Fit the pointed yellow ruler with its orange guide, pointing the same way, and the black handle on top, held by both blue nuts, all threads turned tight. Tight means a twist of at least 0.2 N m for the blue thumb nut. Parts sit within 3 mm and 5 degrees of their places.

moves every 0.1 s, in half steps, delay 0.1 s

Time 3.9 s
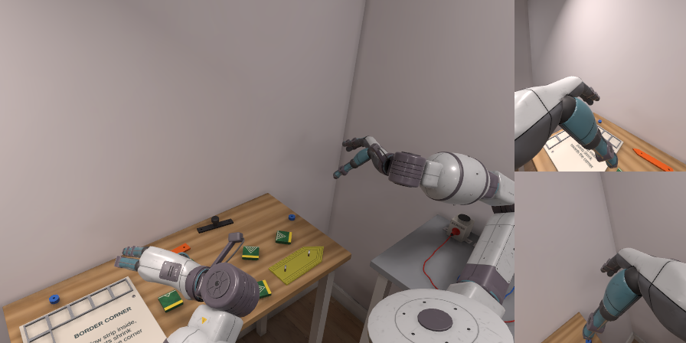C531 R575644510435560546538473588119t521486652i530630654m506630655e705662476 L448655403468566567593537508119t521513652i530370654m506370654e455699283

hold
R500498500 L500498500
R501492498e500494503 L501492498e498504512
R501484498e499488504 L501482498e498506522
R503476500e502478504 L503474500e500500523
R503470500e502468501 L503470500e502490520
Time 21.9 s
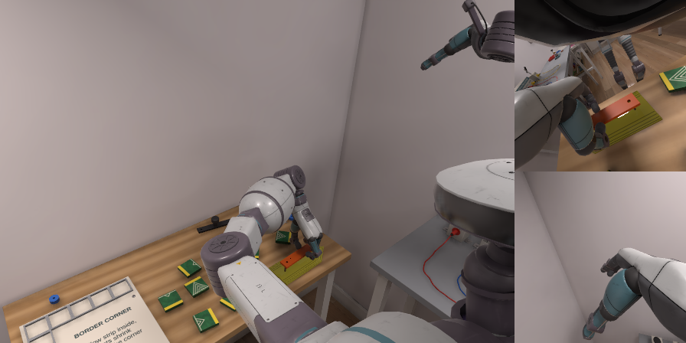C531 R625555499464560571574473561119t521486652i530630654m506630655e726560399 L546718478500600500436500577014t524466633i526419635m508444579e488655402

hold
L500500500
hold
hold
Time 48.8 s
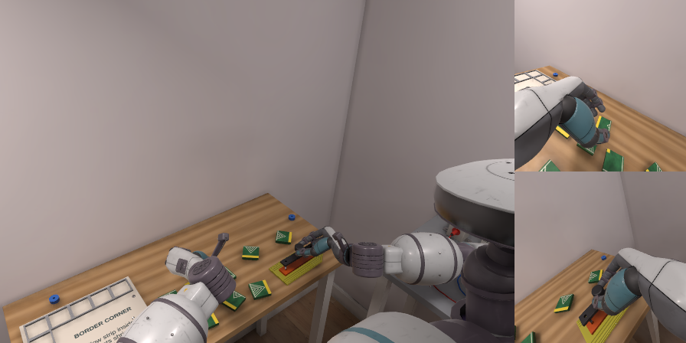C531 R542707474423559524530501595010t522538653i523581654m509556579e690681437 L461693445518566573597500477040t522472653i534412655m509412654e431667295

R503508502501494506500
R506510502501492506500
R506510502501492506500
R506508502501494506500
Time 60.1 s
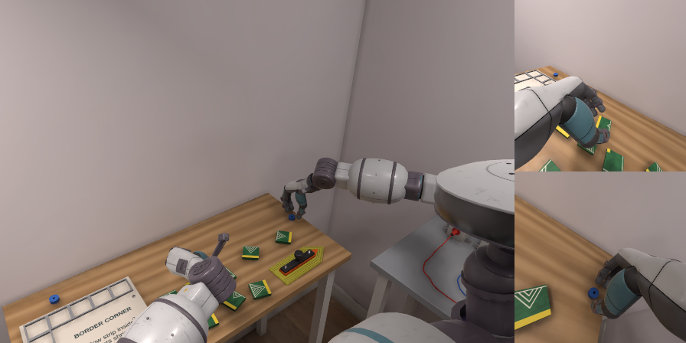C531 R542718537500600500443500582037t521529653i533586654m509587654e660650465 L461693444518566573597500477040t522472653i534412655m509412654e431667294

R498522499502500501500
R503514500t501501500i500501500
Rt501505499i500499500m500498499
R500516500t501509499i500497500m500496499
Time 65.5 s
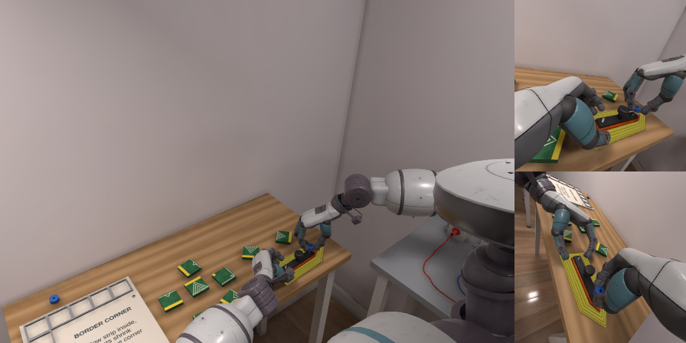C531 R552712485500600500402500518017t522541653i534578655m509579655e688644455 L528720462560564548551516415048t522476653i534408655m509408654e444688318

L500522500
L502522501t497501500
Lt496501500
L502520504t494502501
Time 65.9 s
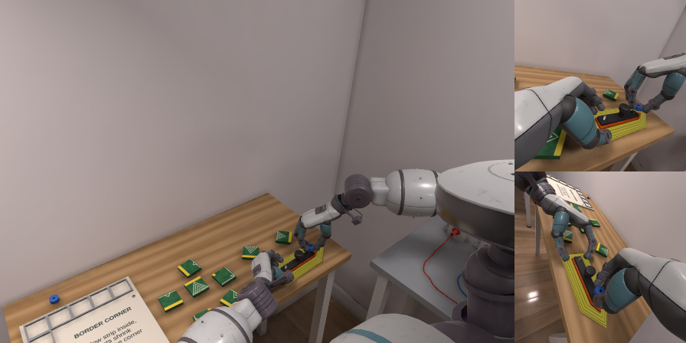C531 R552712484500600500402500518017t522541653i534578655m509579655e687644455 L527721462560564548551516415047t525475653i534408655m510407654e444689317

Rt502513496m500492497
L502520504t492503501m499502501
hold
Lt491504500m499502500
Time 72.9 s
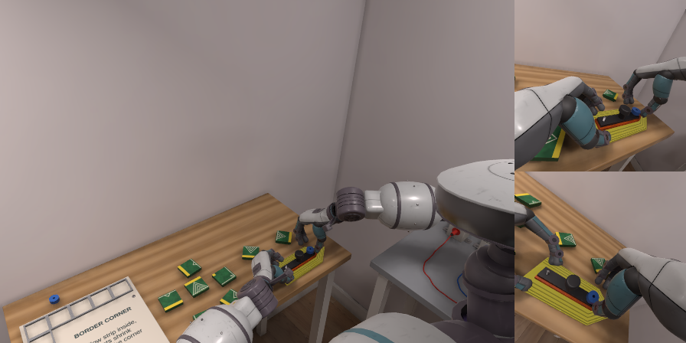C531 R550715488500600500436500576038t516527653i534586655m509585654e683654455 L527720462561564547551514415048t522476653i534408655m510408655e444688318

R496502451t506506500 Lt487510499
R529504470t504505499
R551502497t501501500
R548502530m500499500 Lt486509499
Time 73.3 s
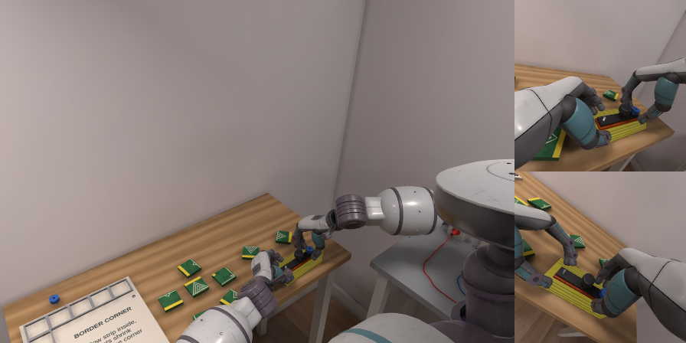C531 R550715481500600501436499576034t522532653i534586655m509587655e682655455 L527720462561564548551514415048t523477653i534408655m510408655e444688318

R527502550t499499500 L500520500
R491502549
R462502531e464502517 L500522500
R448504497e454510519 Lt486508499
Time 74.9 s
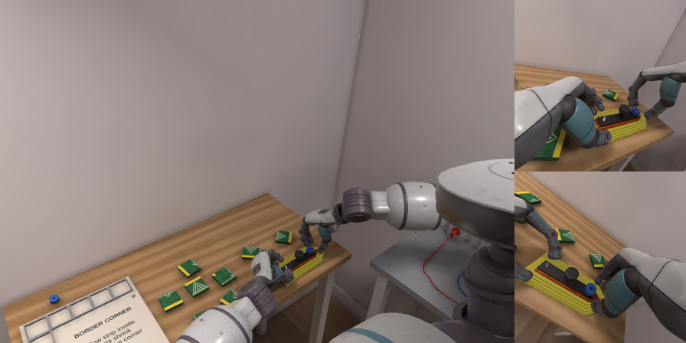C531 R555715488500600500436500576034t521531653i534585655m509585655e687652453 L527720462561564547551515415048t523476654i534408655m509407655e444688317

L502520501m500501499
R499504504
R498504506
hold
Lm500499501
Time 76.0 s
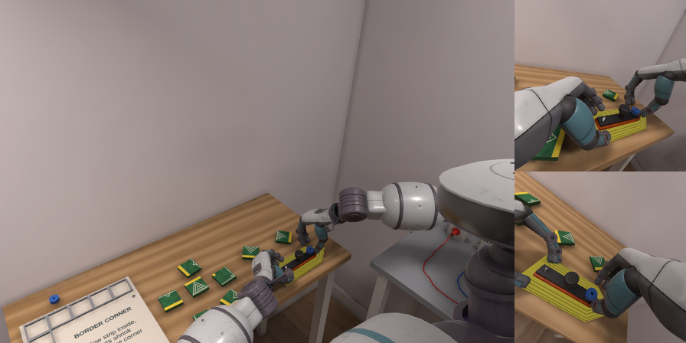C531 R551716490500600500436500577036t519528653i534585655m509585655e684654454 L528720462561564548551515415048t522476652i534408655m509408655e445688317

R469500455t505504500 L500522500t486508500
R502502453t506506500
R532502472
R551502500t500501500 Lm499500500
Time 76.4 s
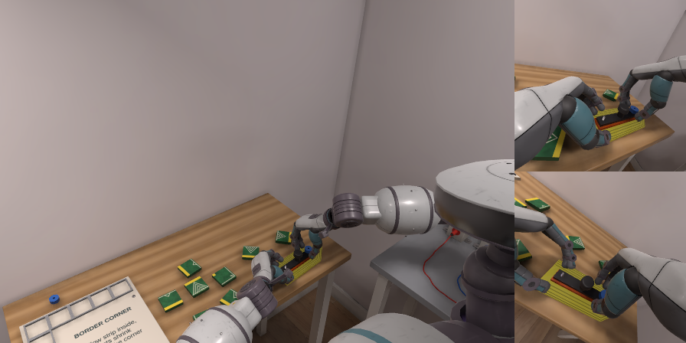C531 R548716481500600500436500576034t522531653i534585655m509586655e680655456 L527720462561563548551514415047t523476653i534408655m510408655e444688318

R546502529
R527504550m500496499
R496504550t500499500i499498499m500498499e491490508
R465504534
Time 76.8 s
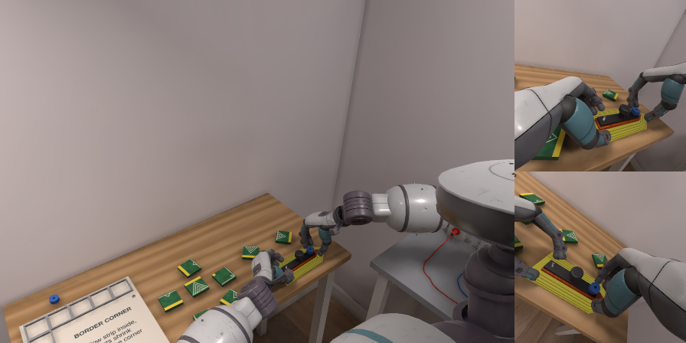C531 R555716487500600500436500577033t521531653i534586655m509585655e687653453 L527720462561564548551515415048t523476653i534408655m509408655e444688317

R449502503
R452502474 Lt485508499
R471500456t505505500
R502502453t507507499
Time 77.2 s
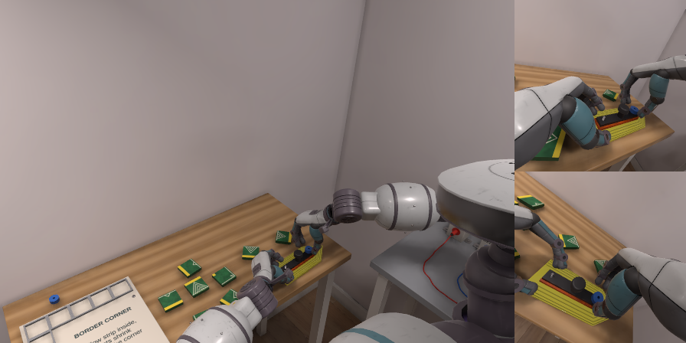C531 R547716486500600500435500576039t518526654i533585654m509585654e680655456 L527720462561564548551515415047t523476653i534408655m509408655e444688317

R531502474
R550502501t501501500
R548502530t499499500e541476487
R528504548
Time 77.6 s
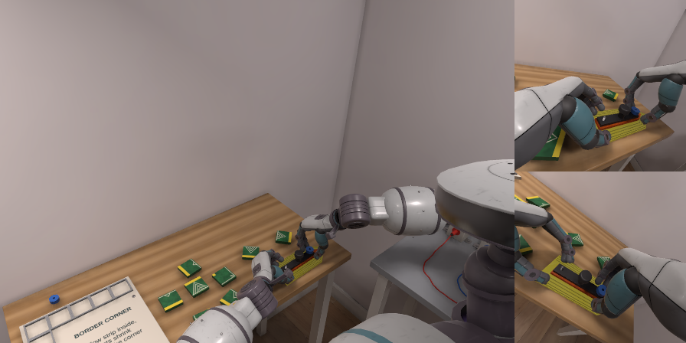C531 R553715482500600501435499576035t522532653i534586655m509588655e685655454 L527720462561563548551515415048t523476653i534408655m509408655e444689317

R497504549
R465504534i500497500
R451502504i500499500
R452502474
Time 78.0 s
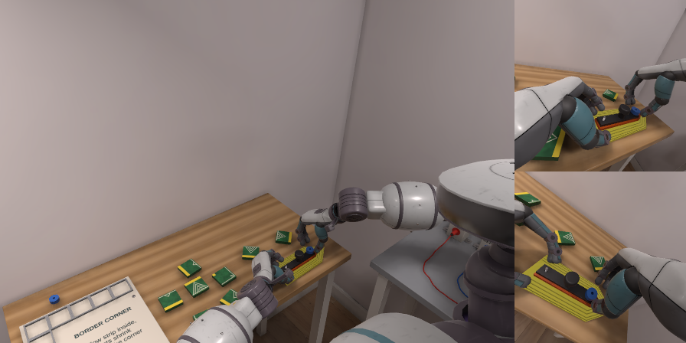C531 R551716489500600500436500576036t520529653i534585655m509585654e684653454 L527720462561564548551515415048t523476653i534408655m509408655e444688317

R471500456
R502502453t507507500e507502498
R531502474e534488489
R550502501t501501500 Lt485508500
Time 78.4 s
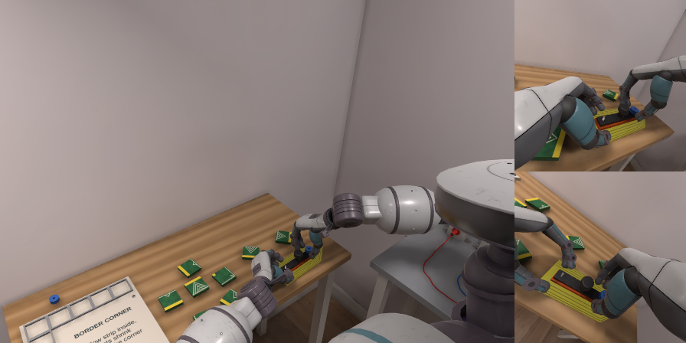C531 R548716481500600500436500576033t522531653i534585655m509585654e680655456 L527720462561563548551515415048t523476653i534408655m509408655e444688317

R546502529t499499500
R527506547
R497504549
R467502535
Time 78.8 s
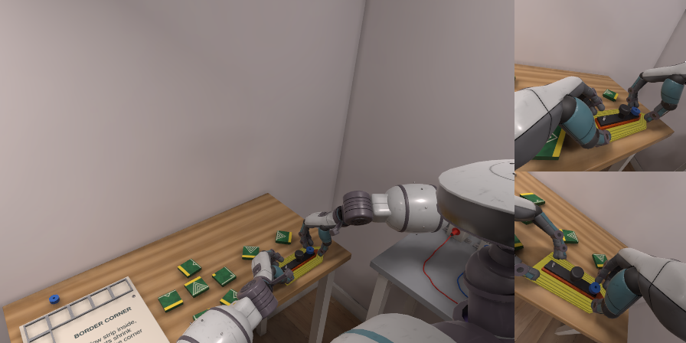C531 R555716487500600500436500576034t522531653i534586655m509585654e687653453 L527720462561564548551515415047t523475654i534408655m509407655e444688317

R451502504
R452502474e459512516
R471502456 Lt485509499
R500502454t506506500
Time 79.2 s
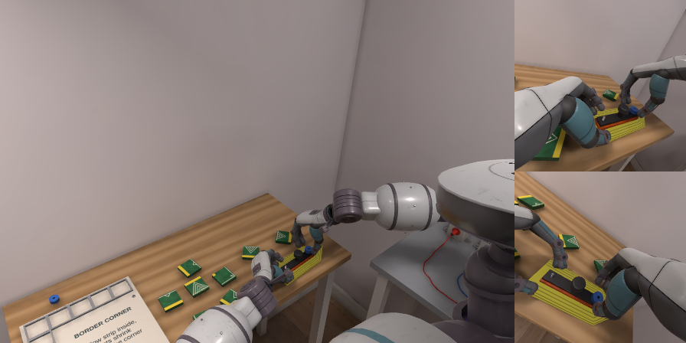C531 R547716486500600500435500576038t518526653i534585655m509585654e680655456 L527720462561564547551514415047t523475654i534408655m509408655e444688317

R532502472 L502520501
R551502500t501501500 L502520501502498504500
R541504525
R510504536t499499500
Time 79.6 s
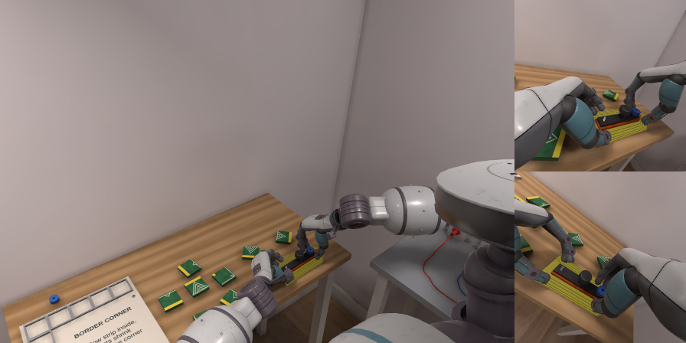C531 R553715482500600501435499576035t522531653i534586655m509588655e685654454 L527720462561563548551515415048t523476654i534408655m509408655e444689317

R488504531
hold
Lt485509498
Lt485508498
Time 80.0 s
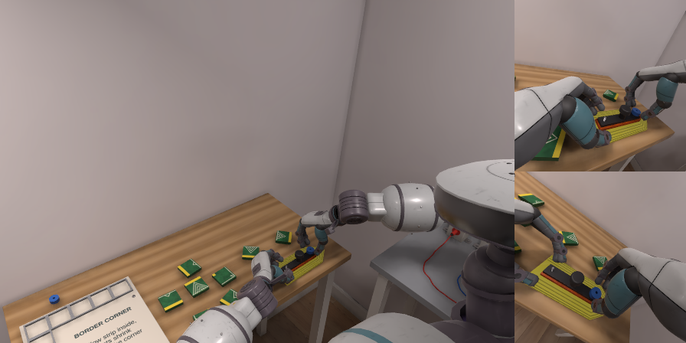C531 R552716486500600500436500576034t521531653i534585655m509585654e685654454 L527720462561563548551514415049t523477654i534408655m509408655e444689317

hold
hold
R489502514
R479502519
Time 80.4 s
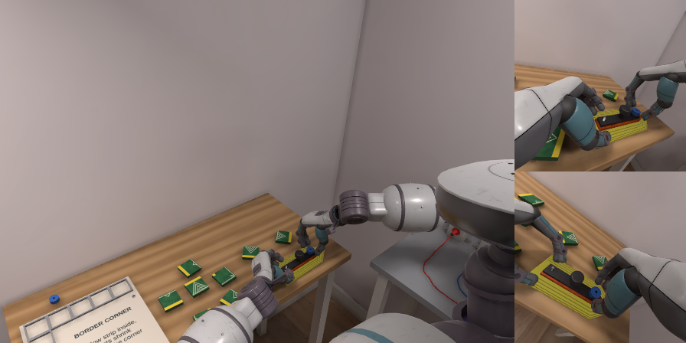C531 R552716486500600500436500577034t521531653i534585655m509585654e685654454 L527720462561563548552515416049t523477653i534408655m509408655e445689317

R470502499500502500500e473504512 Lt486507500m501500500
R468502472t501505499e474506510
R486502456 L500522500t486506500
R514504460500502500500t504508499
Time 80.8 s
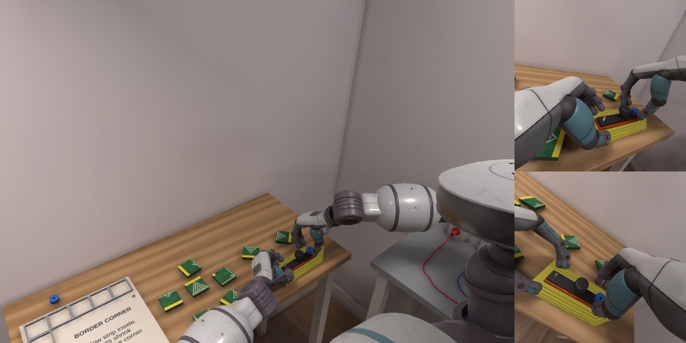C531 R547715484500600500436500577037t519527653i534585655m509585654e680655456 L527720462561563548551515416048t523476653i534408655m510408655e445689317

R542502485t502503500 Lm499500500
R552502515t500500501
R537504540
R513504551i500499500 Lt485506499
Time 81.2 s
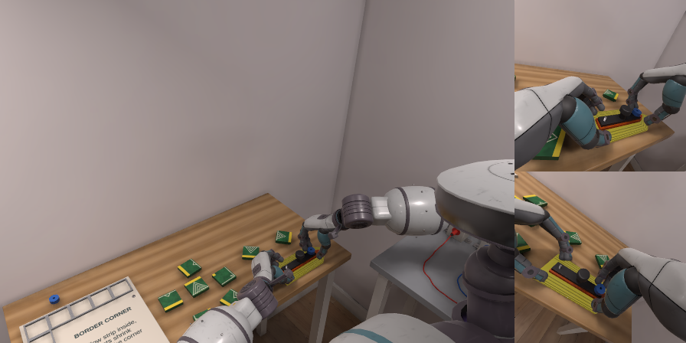C531 R555715482500600501437499577035t522532653i534588655m509587655e686654453 L527720462561563548551515415048t523476653i534408655m509408655e445689317

R481504543
R456502524e458506520
R449504487e455510518
R459502465
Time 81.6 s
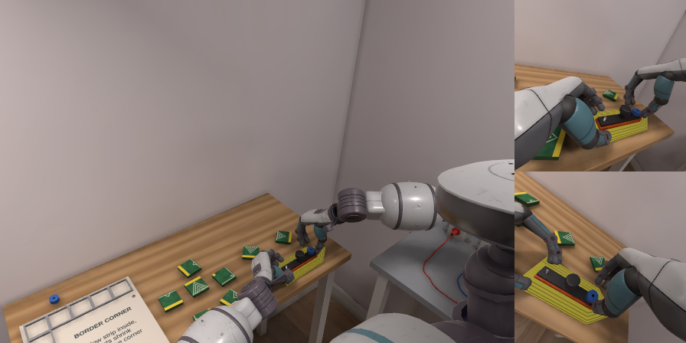C531 R551716489500600500437500578038t516527654i534585655m509585654e684654455 L527720462561563548551515415048t523476653i534408655m509408654e445689317

R483502451t507506499
R514502460t507506499 Lt485506499
R542502485t502502499
R552502515
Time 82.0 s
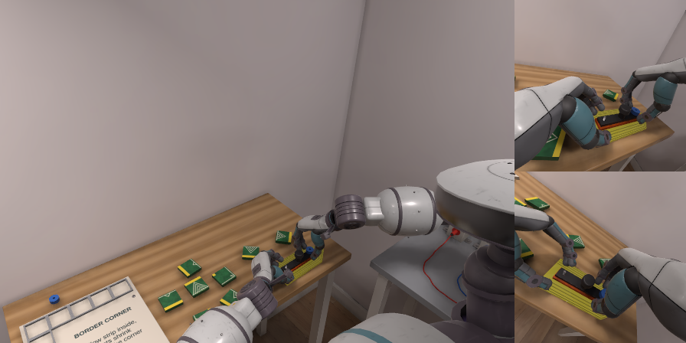C531 R549715480500600501437499577034t523532653i534585655m509587655e681655455 L527720462561563548551515415048t523476653i534408655m509408655e445689317

R539504541t499499500
R515504552m500496499
R481504543m500499500e479496514
R454502522 Lm500501500
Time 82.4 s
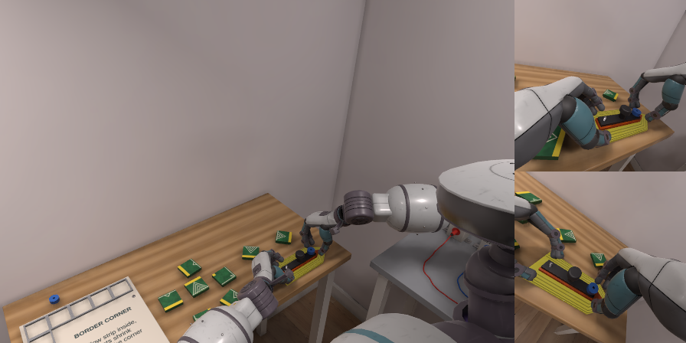C531 R556716488500600500437500578034t522531653i534586655m509585654e688653453 L527720462561563548551515415048t523476653i534408655m509407655e445689317

R447502489
R459502465
R485502452t506505500
R516502461t505506500
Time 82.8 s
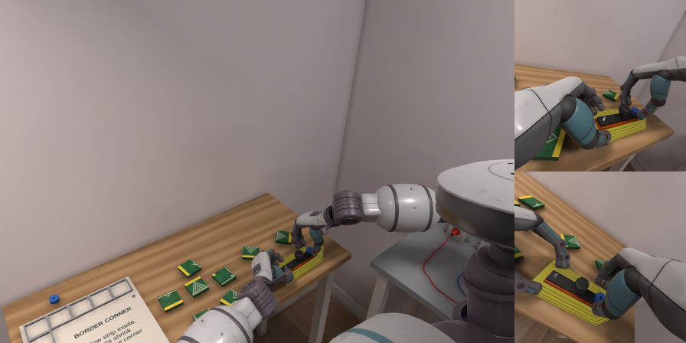C531 R547716484500600500437500577036t520528653i534585655m509585654e680655456 L527720462561563548551515415048t523476653i534408655m509408655e445689317

R542502485t501502500 Lt484506499
R553502514e546478483
R537504540t499499500e532478492
R512504553
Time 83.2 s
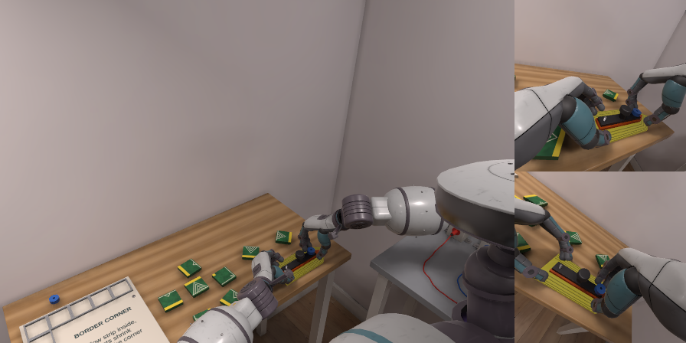C531 R555715482500600501437499577035t522531653i535588655m509587655e686654453 L527720462561563548551515415048t523476653i534408655m509408655e445689317

R481506543i499497499
R456502524
R449502490 Lm500499500
R457500464
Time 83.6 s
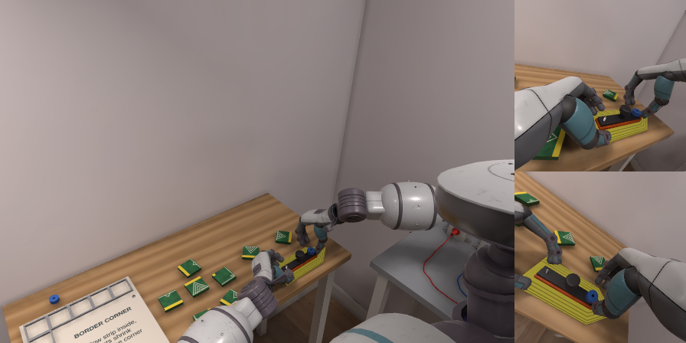C531 R551716489500600500437500578038t517527653i534585654m509585655e684653455 L527720462561563548551515415047t523476653i534408655m509408654e445689317

R484502449t506505500
R517502460t505506500e520496491
R544502486t501502500e542482485
R550502514
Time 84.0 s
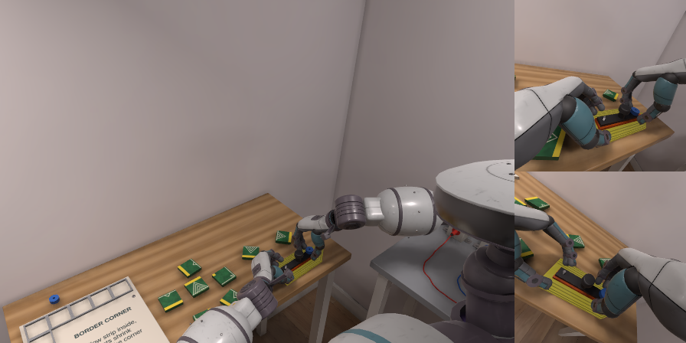C531 R550715480500600501437499577034t522532653i534585654m509587655e682655455 L527720462561563548551515415048t523476653i534408655m509407654e445689317

R525506530t499499500
R495504535
R487504526i499497500
hold
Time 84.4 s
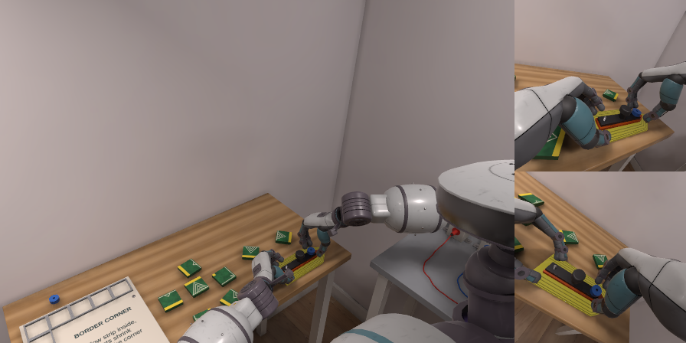C531 R553715485500600500437500578034t521531653i534585654m509585655e686653454 L527720462561563548551515415048t523476653i534408655m509407655e445689317

R499502504
hold
R496502505
R488504516
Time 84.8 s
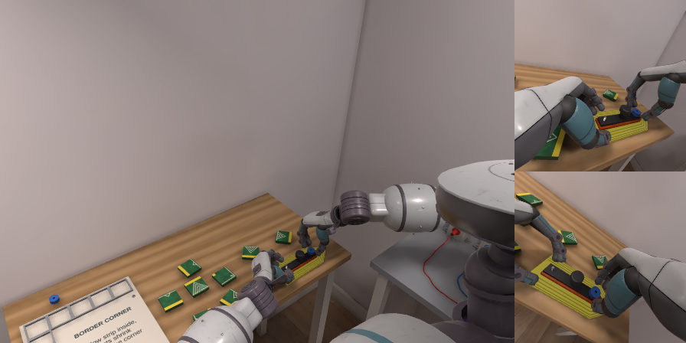C531 R553715486500600500437500578033t521531653i533585655m509585655e685653454 L527720462561563548551514415048t523476653i534408655m509407654e445689317

R477504520
R470502499500502500500
R468502472t501505499
R484504456t504507499
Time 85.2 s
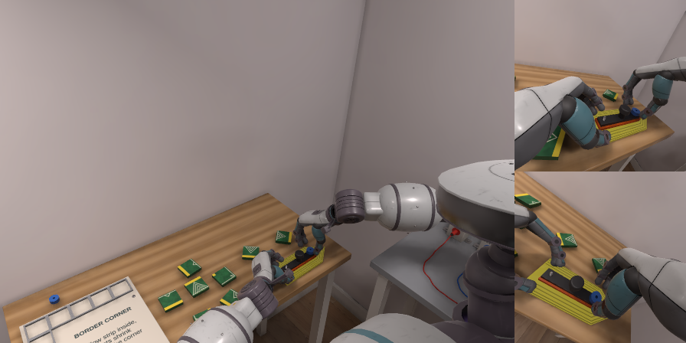C531 R549715486500600500437500578039t518525654i533585655m509585655e682654455 L527720462561563548551515415048t523476653i534408655m509407654e445689317

R514502460500502500500t504507499e516496492
R542502485t501502500e540484486
R553502514e546478483
R539506538t499499500
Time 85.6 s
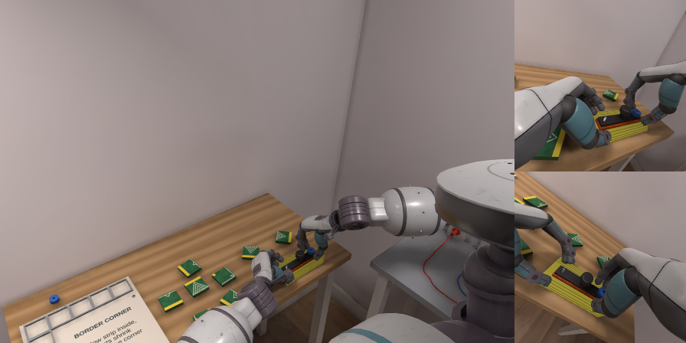C531 R552715481500600501438499578034t522532653i533585655m509589655e684654454 L527720462561563548551515415048t523476653i534408655m509407654e445689317

R513504551i500499500
R481506543
R457504522
R449502490
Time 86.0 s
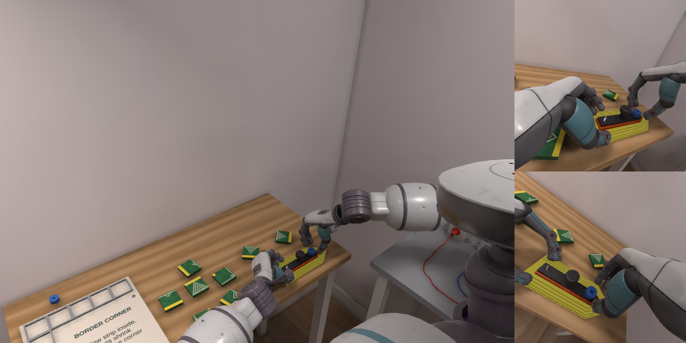C531 R553716488500600500438500578034t521531653i534585655m509585655e686653454 L527720462561563548551514415048t523476653i534408655m509407655e445689317

R458500466t503502500
R482502452t506504500e490508503
R515502458t506505500e519496492
R542502485t502502500e542486485 Lm500501500
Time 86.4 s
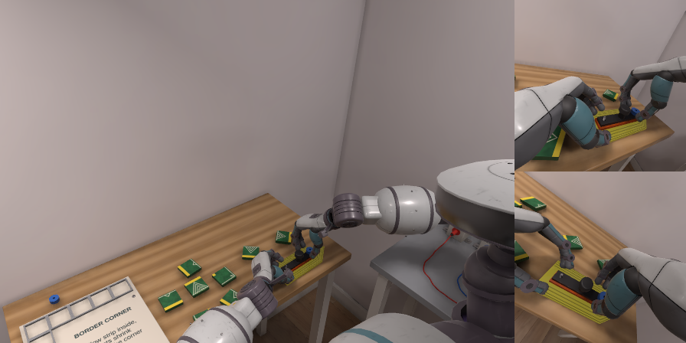C531 R548716481500600500438500578034t521530653i534585655m509585655e680656456 L527720462561563548551514415048t523476653i534408655m509407655e445689317

R553502514t499500500
R539506538
R513504551
R482506545
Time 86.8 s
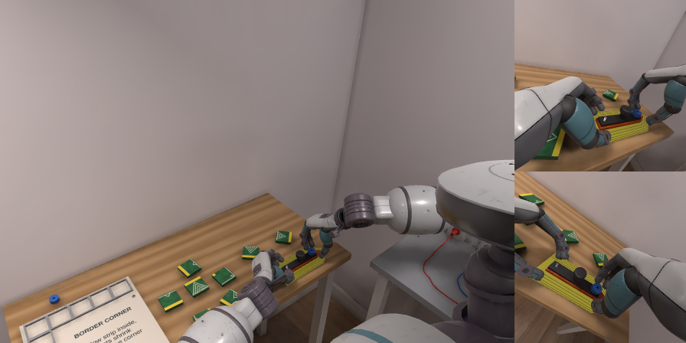C531 R556715484499600501438499578035t521531653i535587655m509585655e688653453 L527720462561563548552515416048t523476653i534408655m509408655e445689317

R456504524
R449502490
R458500466e466512511
R485502452t507504500e490506503
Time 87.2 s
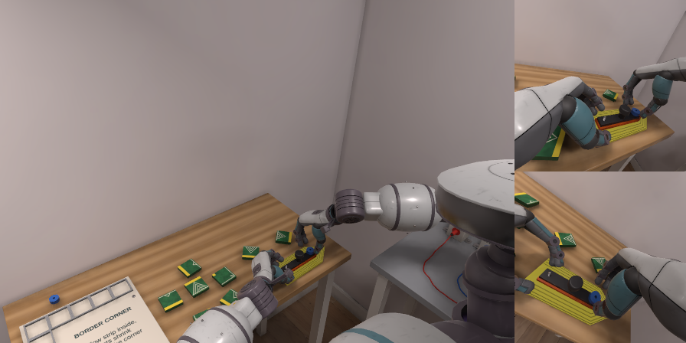C531 R549716487500600500438500578038t515527653i534585655m509585655e682655455 L527720462561563548551514415048t523476653i534408655m509408655e444689317

R514502460t507505500e516498492
R541504484t502502500e541490484
R551500513e548482482
R539504538t499500500e533484488
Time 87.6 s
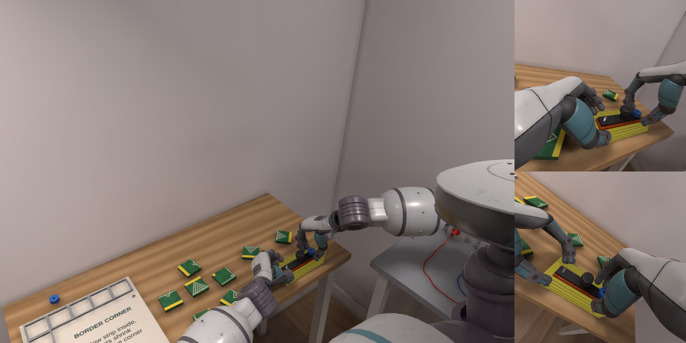C531 R552715480500600501438499578035t522531653i534585655m509588655e684654454 L527720462561563548551515415048t523476653i534408655m509408655e445689317

R515504548e510490497
R492504529i499497499e491498505
R476504499500498500500
R476502486503488502500
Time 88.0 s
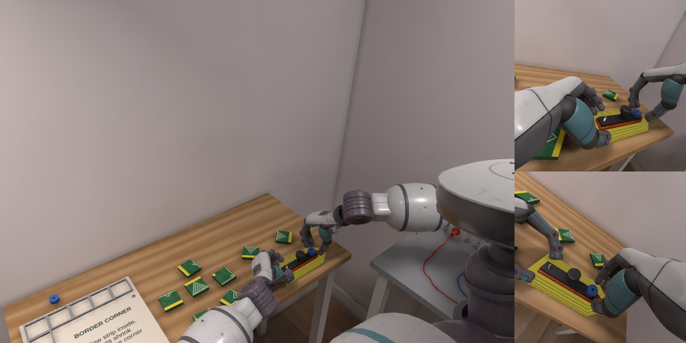C531 R555716486500600500438500578033t522531653i534585655m509585655e687652453 L527720462561563548551514415048t523476653i534408655m509408655e445689317

R483502489505472504500
R495502496505454504500 Lm500499500
R499504502500440503500
R502504504499434502500
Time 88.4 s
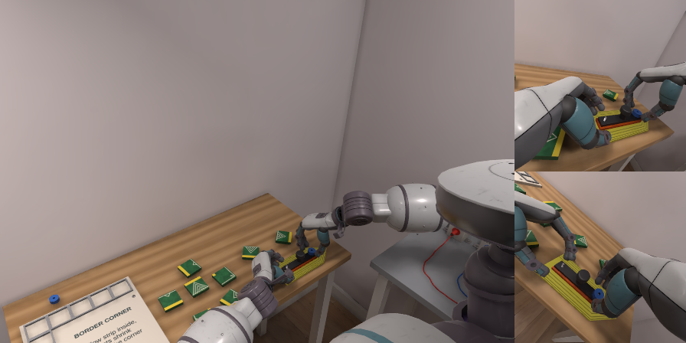C531 R552716484498600503421496561033t522531653i534585654m509585655e687652453 L527720462561563548551514415048t523476653i534408655m509408655e445689317

R499502504497436500500
R499500504499458502500 Lt485505499
hold
Re500492503
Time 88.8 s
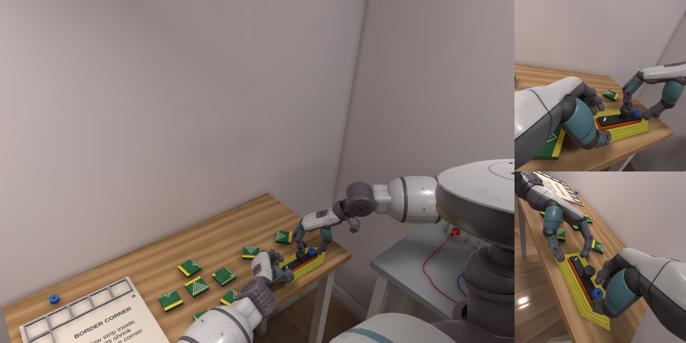C531 R552716484497600502404496529033t522531653i534585654m509585655e689647454 L527720462561563548551514415048t523476653i534408655m509407655e445689317

Lm500501500
hold
R498504503t500501500i500499500m500498500
Rt500504500i500496500m500495500
R499506502m500495500
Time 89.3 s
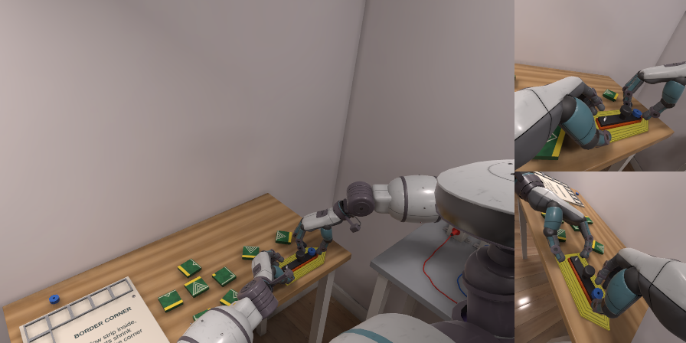C531 R552715484496600502404496529033t522531653i534585654m509584654e689646454 L527720462561563548551514415048t523476653i534408655m509408655e445689317

R500504503500502500500t499500500i500496500m500495500
R499504502500504500500t500499500i500496500m500495500
Ri500496500m500495500
R498504503498504499500i500495500m500495500
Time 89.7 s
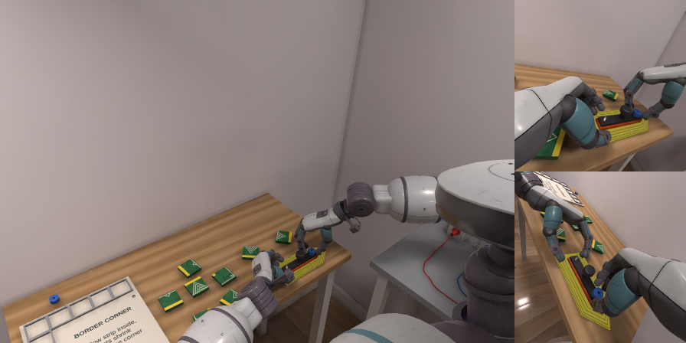C531 R552716484496600502405496531026t521533653i534580654m509578655e690646454 L527720462561563548551514415048t523476653i534408655m509408655e445689317

Ri500495500m500495500
R500502503500502500500i500495500m500495500
R500502503500502500500i500495500m500495500
R500504503500506500500t500502500i500499500m500499500
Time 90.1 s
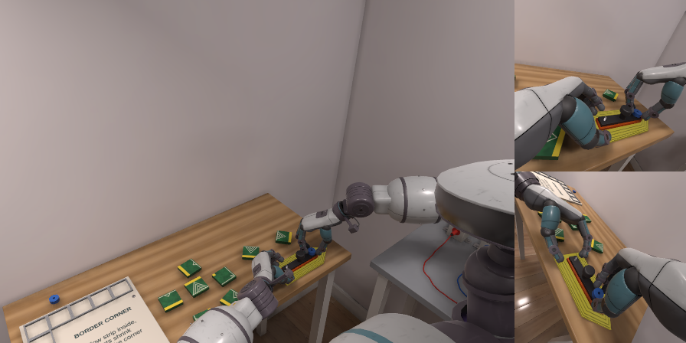C531 R552716484497600502405496532021t521532653i534574655m509572655e689646454 L527720462561563548551514415048t523476653i534408655m509408655e445689317

R499504502500528500500t501512497i499496498m499495497
R500504500500552500500t502523494i498491496m499490495
R499502502500566500500t503531490i497486495m499486493
R498500503500570500500i497486495
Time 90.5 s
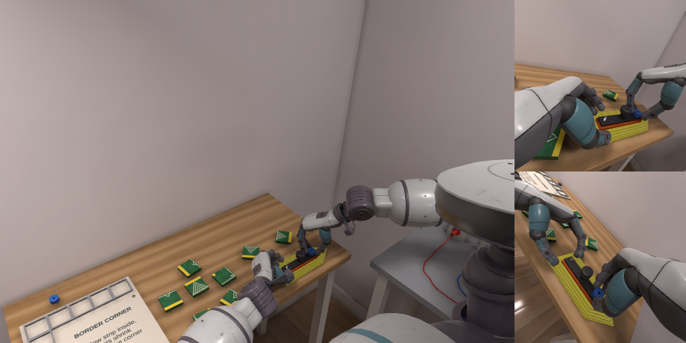C531 R552716484497600502413496550016t520535653i534572654m509571654e689649453 L527720462561563548551514415048t523476653i534408655m509408655e445689317

R496500505501570498500t506529491i497485495m499485493e465532508
R496500505501570498500
R498500503501570498500
R498500503503570500500e438538514
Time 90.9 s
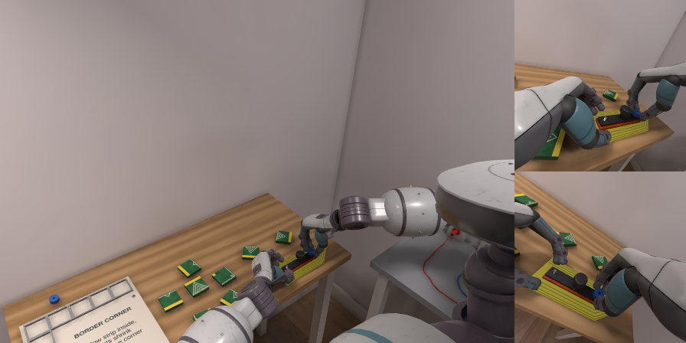C531 R552716484498600502447497585014t518536653i534571654m509570654e683656454 L527720462561563548551514415048t523476653i534408655m509408655e445689317

R496500502501570498500t509530490
R495500503501570498500
R495500503501572498500e417536511 Lt484505499
R495500503501568498500
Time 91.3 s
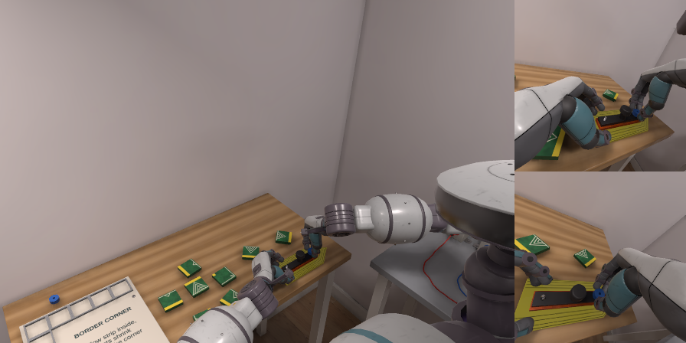C531 R552716484499600503493497600014t516536653i534570654m510571655e671664456 L527720462561563548551514415048t523476653i534408655m509408655e444689317

R496500502500546497500t513530490i497488495m498484492
R496500502500522497500
Rt517530490m498482491
hold
